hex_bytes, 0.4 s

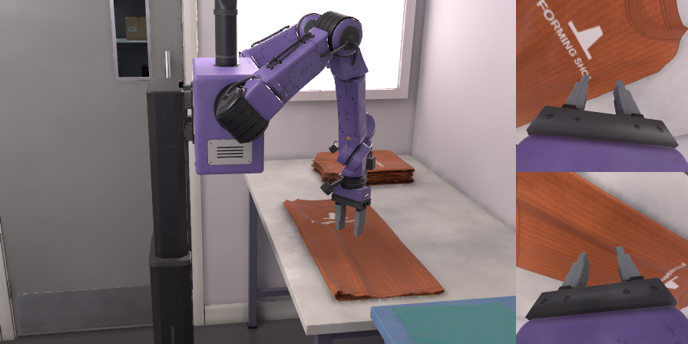R 254 644 1465, 0 100 0, -71 1 71, 50. L 326 643 1761, 0 100 0, 47 0 88, 47. Base. Camera 744, 0 31 95, 100 -1 0

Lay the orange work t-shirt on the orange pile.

76E96C80C80580597A7796876E681A7FC80965E771800800800
